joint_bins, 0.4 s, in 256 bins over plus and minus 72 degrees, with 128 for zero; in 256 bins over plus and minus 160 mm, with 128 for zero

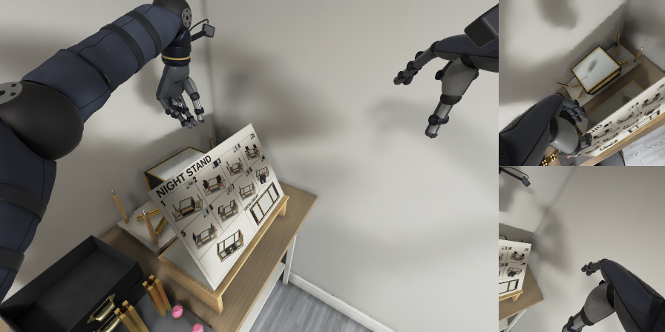R joints 113 64 -69 118 72 -82 49, 519 -251 562, 42 4 -91, 90 8 42, 96, tips 15 -12 123, 23 106 124, 6 106 125, -10 40 66, -21 39 60. L joints 111 13 -90 34 89 -108 80, 663 174 458, -25 -42 -87, -44 -75 49, 25, tips 15 -27 124, 24 -66 126, 6 -67 125, -10 -40 66, -21 -39 59. Torso joints 759. Base. Head 3 35. Camera 139 5 688, 82 5 -57, 6 -100 0

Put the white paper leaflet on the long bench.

128 128 128 128 128 128 128 255 128 128 128 128 128 128 128 128 128 128 128 128 128 128 128 117 128 127 133 128 138 138 68 128 128 128 128 128 128 128 128 128 128 128 128 128 128 128 129 128 128 128 128 128
